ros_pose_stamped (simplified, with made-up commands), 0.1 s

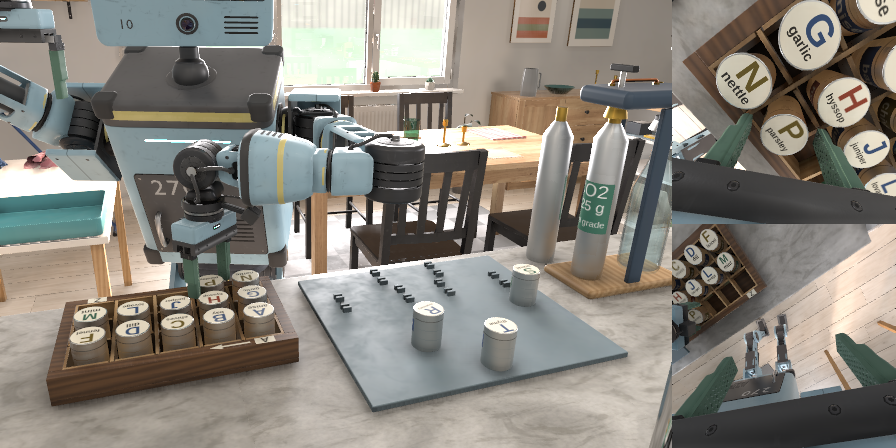R 345 -198 390, 0 0 -100, 0 -100 0, 110. L 373 84 74, 0 0 -100, 91 -42 0, 68. Base. Camera 1223 327 505, -94 -3 -35, -3 100 1
right_pose: {position: {x: 0.3450, y: -0.1980, z: 0.3897}, orientation: {x: 1.000, y: 0.001, z: 0.000, w: 0.000}}
right_gripper: {position: 0.1100}
left_pose: {position: {x: 0.3732, y: 0.0844, z: 0.0738}, orientation: {x: 0.844, y: 0.536, z: 0.001, w: 0.000}}
left_gripper: {position: 0.0684}
base: {forward: 0.0000, left: 0.0000, turn_left: 0.000}

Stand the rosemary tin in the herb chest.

right_pose: {position: {x: 0.3446, y: -0.1979, z: 0.3901}, orientation: {x: 1.000, y: 0.001, z: 0.000, w: 0.000}}
left_pose: {position: {x: 0.3756, y: 0.1014, z: 0.1028}, orientation: {x: 0.837, y: 0.547, z: 0.001, w: 0.000}}
base: {forward: -0.0002, left: -0.0001, turn_left: 0.000}
